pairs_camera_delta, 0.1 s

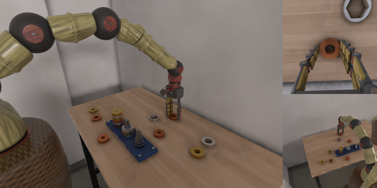R 190 120 956, 6 91 41, -56 -31 77, 57. Base. Camera 533, -6 -91 -41

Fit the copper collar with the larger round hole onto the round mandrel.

position x=-5 y=-7 z=-6 grip=-17
